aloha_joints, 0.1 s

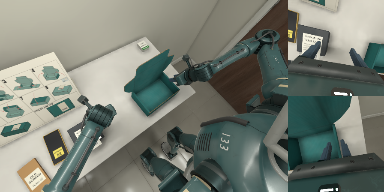R joints 88 50 -107 132 46 -74 89, 412 -164 110, 48 2 -88, 4 -100 0, 30. L joints 95 67 -104 123 71 -72 60, 433 273 140, 30 1 -95, 0 -100 0, 94. Torso joints 424. Base. Camera 239 273 750, 25 -33 -91, -59 -80 13
[1.663, 1.168, -1.822, 2.146, 1.245, -1.255, 1.042, 0.86, 1.532, 0.880, -1.875, 2.311, 0.807, -1.300, 1.549, 0.27, 0.424, 0.000, 0.000, 0.000]

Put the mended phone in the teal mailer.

[1.660, 1.268, -1.807, 2.039, 1.331, -1.249, 0.808, 0.86, 1.532, 0.880, -1.875, 2.312, 0.806, -1.300, 1.550, 0.27, 0.424, 0.000, 0.000, 0.000]
